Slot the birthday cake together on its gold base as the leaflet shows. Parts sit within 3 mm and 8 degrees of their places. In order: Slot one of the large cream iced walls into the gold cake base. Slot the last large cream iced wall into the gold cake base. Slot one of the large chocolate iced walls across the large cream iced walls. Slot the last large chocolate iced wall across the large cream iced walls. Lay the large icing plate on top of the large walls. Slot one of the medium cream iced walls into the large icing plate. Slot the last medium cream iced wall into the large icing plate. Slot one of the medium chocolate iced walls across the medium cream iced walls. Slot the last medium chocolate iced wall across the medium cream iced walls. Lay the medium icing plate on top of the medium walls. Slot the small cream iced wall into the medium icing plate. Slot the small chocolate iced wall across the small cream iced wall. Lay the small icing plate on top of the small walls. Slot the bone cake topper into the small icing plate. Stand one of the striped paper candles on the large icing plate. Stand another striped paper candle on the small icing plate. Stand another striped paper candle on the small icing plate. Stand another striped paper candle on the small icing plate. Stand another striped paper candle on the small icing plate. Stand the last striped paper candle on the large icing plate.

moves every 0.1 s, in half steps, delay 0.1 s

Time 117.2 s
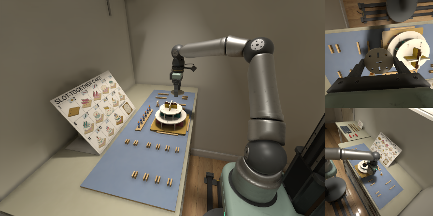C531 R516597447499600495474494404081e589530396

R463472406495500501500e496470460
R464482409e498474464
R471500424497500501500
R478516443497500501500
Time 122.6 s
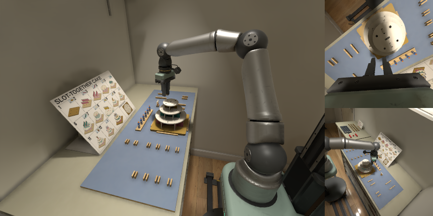C531 R500595441500600499427500432020e575527392

R484524542502538501500
R484526542502536501500
R483526541500536500500e475528530
R483526541500538500500e475530530
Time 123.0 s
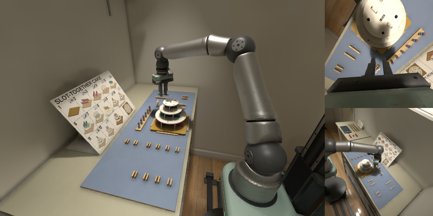C531 R496601450500600500410500455020e569532398

R484524539500538500500e473528526
R484524539500536500500e472526523
R484524539501538498500e472528523
R484524539500538500500e472530520
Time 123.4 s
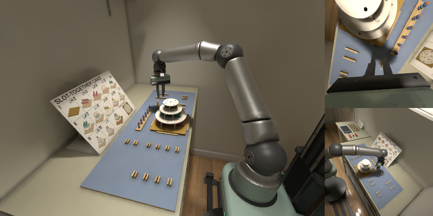C531 R493606459501600499401500484020e563539404

R483526541502536501500e470532519
R483526541502536501500e469534521
R484526539500536500500e469536521
R486530536500534500500e473536519
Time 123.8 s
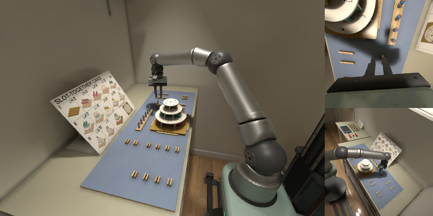C531 R489611467500600499400500509020e558544407

R487536530500526500500
R494534518502514501500
R499528506502506501500
R501514503
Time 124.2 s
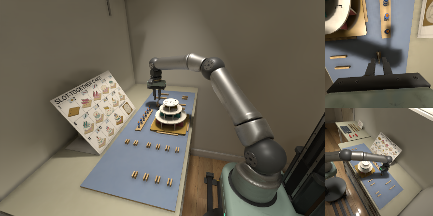C531 R487619472500600499403500525020e553551411

hold
hold
hold
R500516500
R500530500501500498500
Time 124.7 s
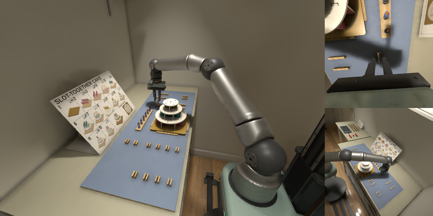C531 R487620473500600500403500526020e553552411

R502530501
R500524500
R502514501
hold
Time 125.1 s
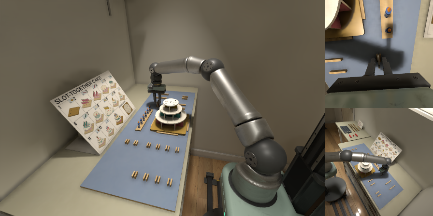C531 R487627473500600500403500526020e552553412

hold
R500500500498500499480
hold
hold
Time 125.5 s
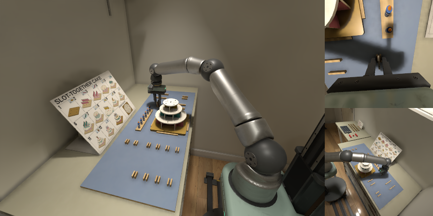C531 R487627473501600499403501526003e552554412

hold
R500498500
R500480500
R500458496
R508438475500500496500
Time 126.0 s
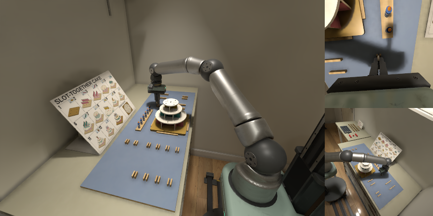C531 R487623473501600499403501526003e552552411

R518426455500500493500e518450469
R523424437498500492500e526442464
R529432429494500490500
R528436421495500488500
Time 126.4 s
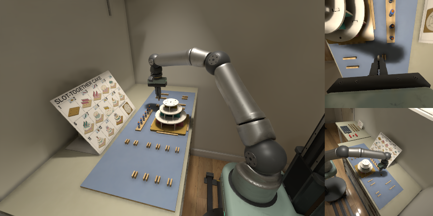C531 R491608462506600499404506526003e557539403

R530436422495500488500
R530438422495500488500
R531442421495500488500
R532452414495500488500
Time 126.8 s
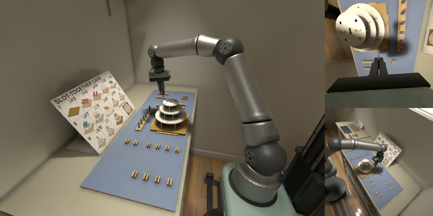C531 R498594444515599496404515525003e561527390

R533466413495500488500e523462446
R529490424495502488500
R524510440496502491500
R512520465497500493500
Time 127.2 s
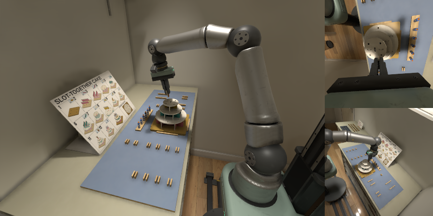C531 R505589427523597494406524525003e566520379

R503520488
R500514500
hold
R500500500
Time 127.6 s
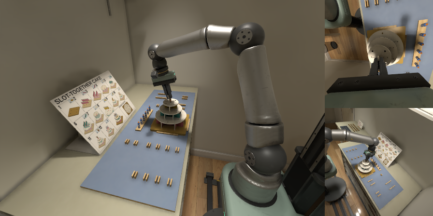C531 R506592424525596493407526525003e565520379

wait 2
R500502500
R500504500501498503500
R499504502
R499502502
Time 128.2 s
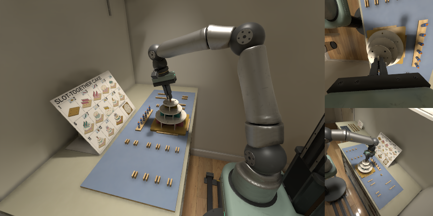C531 R506593424524597493406525524003e566520378

R497502501
hold
R500502500501500505500
R502502501503500511500
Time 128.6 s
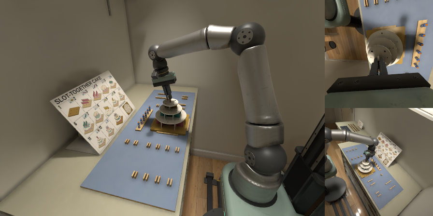C531 R506593424524597493406525524003e566519378

R503504499505500519500
R504504500506500525500
R507504500508500526500
R506506501507500523500
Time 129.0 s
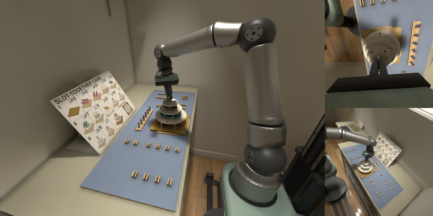C531 R506593424508600497404509525003e572515369

R504504500505500515500
hold
hold
hold
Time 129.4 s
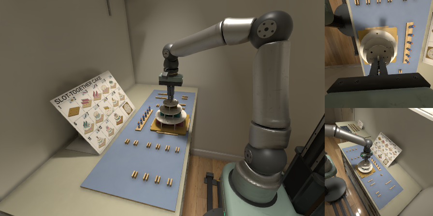C531 R507594424499600500403499525003e574513365

R499504502498500499510
hold
hold
hold
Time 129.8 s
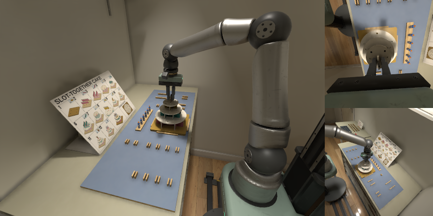C531 R507594424499600499403500525013e574514366

R501486498
R501466498
R490450497502500501511
R474444494503500499500e496500502
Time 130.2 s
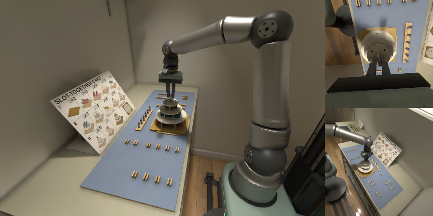C531 R507589423499600500403499525014e574513365

R453470486
R432518481504500498500
R418552477507500497500
R415560475505500499500
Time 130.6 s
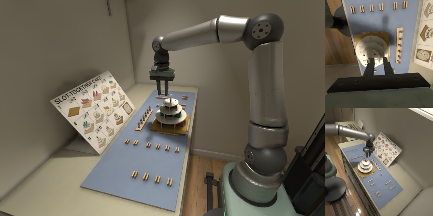C531 R492589419501600503403500525024e568516371

R415560475505500499500
R417558476505500499500
R417558476505500499500e441534537
R419558475507500500500e438538533
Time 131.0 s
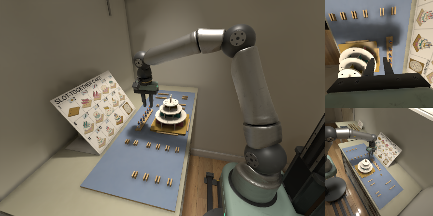C531 R473602414503600507403501525024e555523380

R433562479
R459562487
R480552495502500501500
R492538498
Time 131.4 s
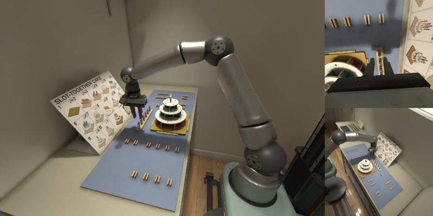C531 R463615411503600510403500525024e545529384

R498522499
R502508501
hold
hold
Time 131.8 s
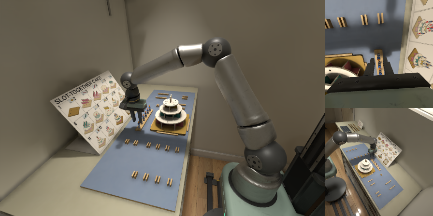C531 R463618410503599510403500525024e544530384

hold
R501512503
R502524504500502500500
R502532504
R501532503
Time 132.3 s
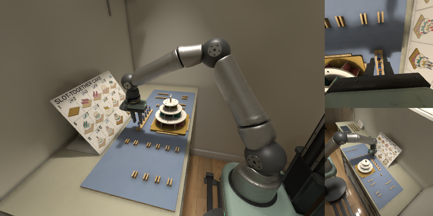C531 R463622411503599510403500526024e543531385

R501526503
R501518503
R502510501
R500504500e500504507
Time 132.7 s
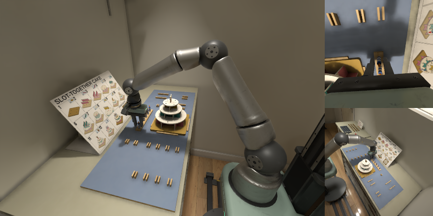C531 R463627412503599510403500526024e542532386

hold
hold
hold
R500498500500500500483
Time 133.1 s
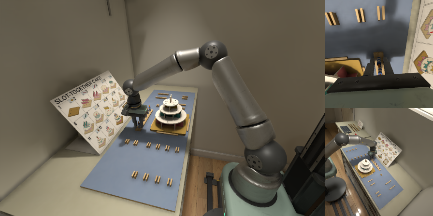C531 R463627412503599510403500526024e543533387

hold
R500500500
hold
R501488498
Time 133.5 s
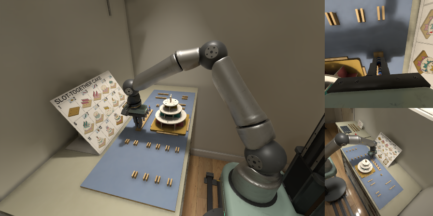C531 R463627412503599510403500526011e543532387

R505466499500500500496
R525448496
R556438492
R581436485e574446453
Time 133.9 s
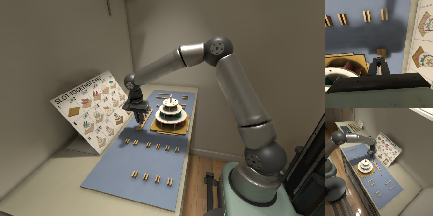C531 R470616411502599510403500526011e550526382

R591440484e578446444
R594444486e572448429
R594444483e566454416
R588456485
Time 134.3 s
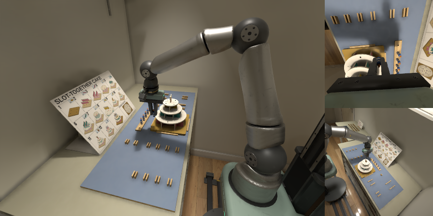C531 R488605408502599510403499526011e563517371

R575476487
R552502491
R525526496
R507538500
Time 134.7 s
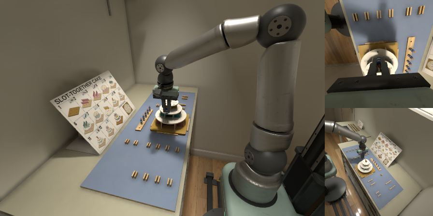C531 R502603405503599510403500526011e571511354

R500540500
R500538500
R499530502
R500520500
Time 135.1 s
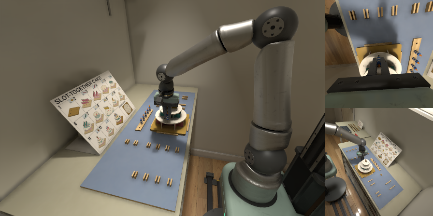C531 R502611405503599510403500526011e570512359

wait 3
R500500500
hold
R500500500500498500500
R502500501
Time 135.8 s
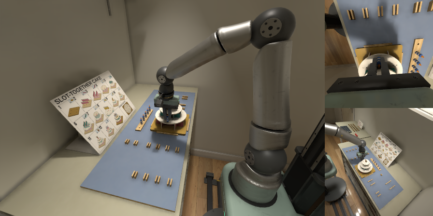C531 R502612405503599510403500526011e570512359

R502504501
R499506502
R499504502
R500502500
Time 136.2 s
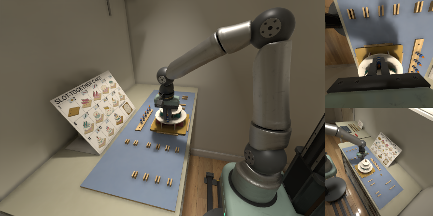C531 R502613405503599510403500525011e570512360

hold
R500502500
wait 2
R500506500
R500512500
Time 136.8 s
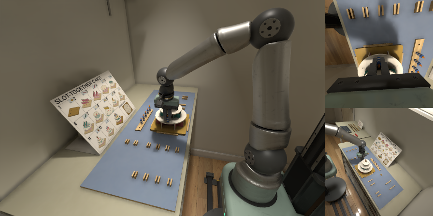C531 R502613405503599510403500525011e570512360

R500514500
R502512501
R502512501500500500500
R502510501
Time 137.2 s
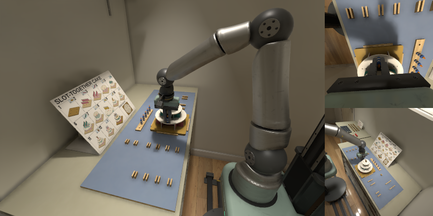C531 R502614405502599510403500525011e570512360

R502506501
R502502501
hold
hold
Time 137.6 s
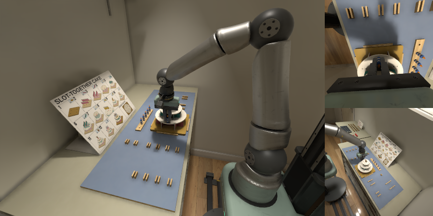C531 R502614405502599510403500525011e570512360

R502502501500500500510
R502502501500500500508
hold
hold
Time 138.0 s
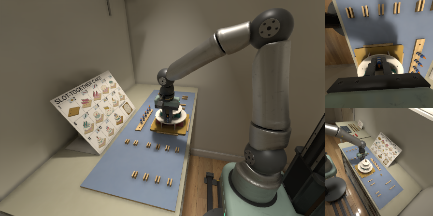C531 R502614406502599510403500525019e570512360

R500488500
R500466500
R497442501500498500500
R492420502500494500500
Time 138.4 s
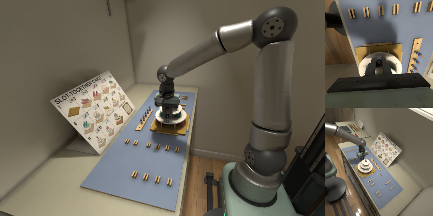C531 R502607406502599510403500524019e571511356

R485426505498484499505
R478454510498472499500e501502517
R471478513499464497500
R471484513497464498500
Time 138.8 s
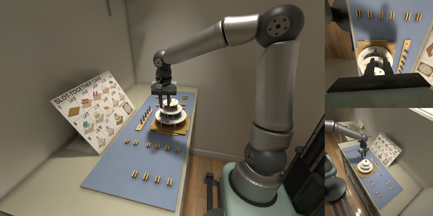C531 R498596407501600510400500509024e571511355

R468490511497464498500
R469498514498464499500
R469506514498464499500
R470516512498464499500
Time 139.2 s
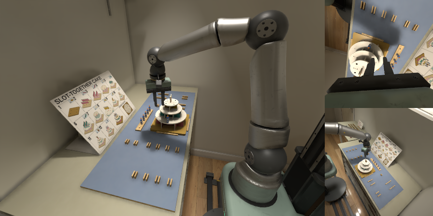C531 R491594410500600508403502477024e569514366

R470522512498464499500
R471520510498464499500
R471520510497464498500e488524548
R470522512497464498500e486528550
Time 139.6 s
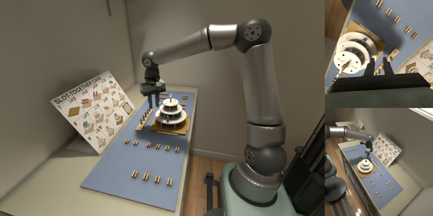C531 R484599413500600506413502451024e566519377

R471522513497464501500e485526545
R471520510497464501500
R472520511498464499500
R472522511498464499500
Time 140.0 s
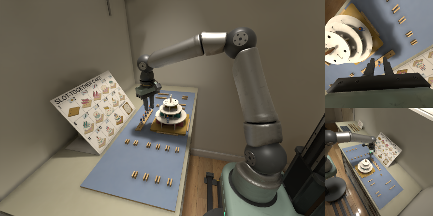C531 R477604416499600503430502428024e562524386

R472522511498464499500
R471522513498464499500
R470520512498464499500
R471520510498464499500
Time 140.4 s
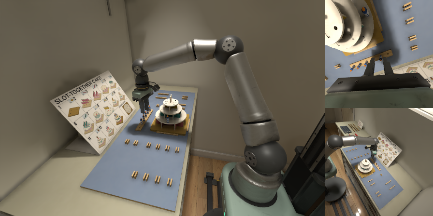C531 R471609418499600501453501412024e556531393

R472526509498466499500e478538533
R476534509498472499500e479536532
R483534509498482499500
R493530503500490500500
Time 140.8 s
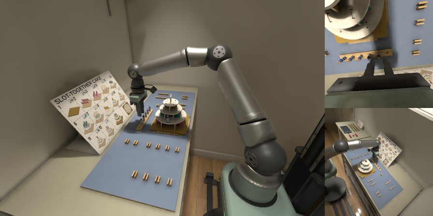C531 R466615420500600500473500404024e552538399

R499520502
hold
hold
hold
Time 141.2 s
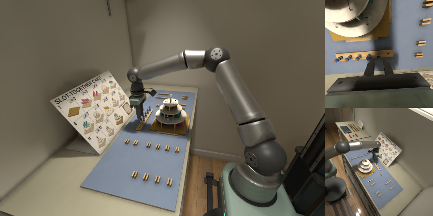C531 R465618420500600500475500403024e551539400

R500516500
R501532498
R501540498500502500500
R502542501
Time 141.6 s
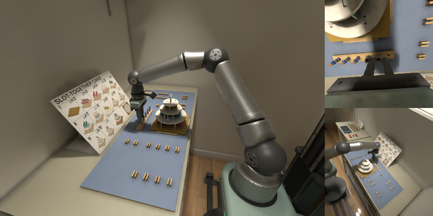C531 R466624420500600500474500403024e551540401

R502536501
R500526500
R500514500
hold
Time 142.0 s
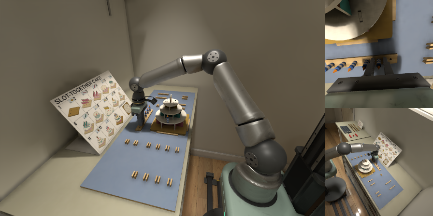C531 R466630420500600500474500404024e550542402

R500500500500500500484
hold
hold
hold
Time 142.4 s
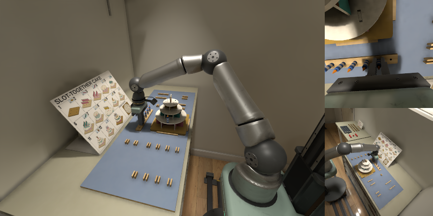C531 R466630420500600500474500404011e550542402

R500498500
R501480498e509496501
R505458499500500500490
R526436499
R548422498
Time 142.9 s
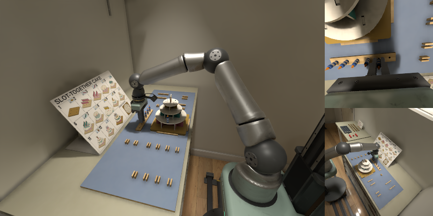C531 R468621420500600500474500404011e553538400

R561416495
R566420495e564452463
R569424494e565458462
R569424494
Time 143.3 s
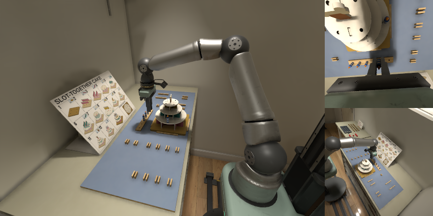C531 R483603419499600500474500404011e568527392

R569422494
R569424494498498499500
R576432494e552466440
R579444493e549468434
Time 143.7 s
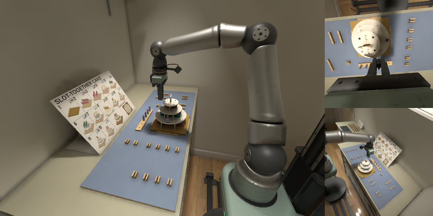C531 R496588418500600500475500403011e577520382

R570476495e537474441
R554508495e526484457
R531528500
R510536499
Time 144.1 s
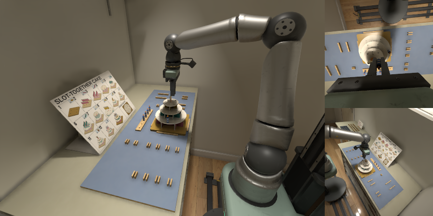C531 R511586417500600500475500403011e586514368

R500540500
R500538500
R499530502
R500524500
